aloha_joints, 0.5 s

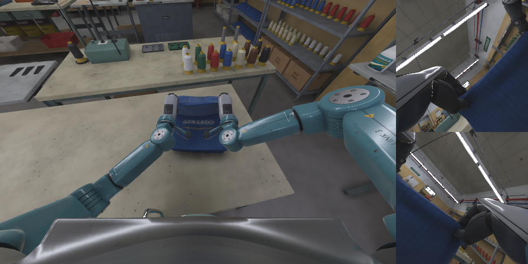R joints 84 23 -124 102 -24 -91 124, 582 -101 209, 83 -1 -56, 56 -1 83, 3, tips 16 32 125, 22 49 125, 7 50 126. L joints 24 18 -45 100 -57 -46 78, 589 101 203, 83 -1 -56, -55 1 -83, 3, tips 12 -31 124, 21 -47 125, 5 -50 127. Torso joints 366. Base. Head 0 54. Camera 122 0 613, 58 0 -81, 0 -100 0
[0.427, 0.309, -0.780, 1.742, -0.998, -0.797, 1.357, 0.03, 0.012, -0.031, 0.124, 0.021, -0.047, 0.125, 0.005, -0.050, 0.127, 1.471, 0.404, -2.169, 1.782, -0.415, -1.586, 2.170, 0.03, 0.016, 0.032, 0.125, 0.022, 0.049, 0.125, 0.007, 0.050, 0.126, 0.366, 0.000, 0.000, 0.000, 0.000, 0.948]

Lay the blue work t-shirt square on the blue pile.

[0.333, 0.322, -0.796, 1.761, -1.122, -0.801, 1.445, 0.00, 0.018, -0.062, 0.112, 0.018, -0.028, 0.115, 0.005, -0.037, 0.119, 1.339, 0.424, -2.132, 1.799, -0.537, -1.646, 2.131, 0.00, 0.018, 0.063, 0.112, 0.018, 0.029, 0.115, 0.005, 0.039, 0.120, 0.365, 0.000, 0.000, 0.000, -0.002, 0.948]
